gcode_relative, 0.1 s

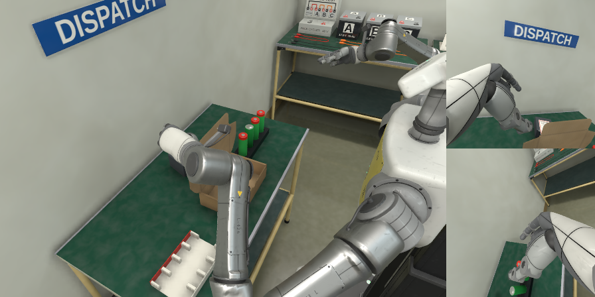R 408 -463 427, 87 36 -34, 24 -90 -36, 50, tips 11 2 134, 16 90 136, 7 47 80, -11 43 72. L 620 230 443, 33 -70 -63, -93 -14 -34, 50, tips 11 -2 134, 17 -90 135, 6 -47 81, -11 -43 72. Base. Camera 208 726 939, 38 -66 -65, -88 -48 -3

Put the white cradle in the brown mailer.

T1 G91 G1 X2.3 Y-2.2 Z-25.0 A7.0 B2.3 C-0.9 S40.5
T1 M100 (thumb) 1.1 3.2 -0.2
T1 M100 (index) 0.0 -2.0 0.3
T2 G91 G1 X11.6 Y4.7 Z-25.3 A6.6 B-3.9 C-1.0 S37.5
T2 M100 (thumb) 1.0 -4.1 -0.2
T2 M100 (index) 0.0 3.5 0.0
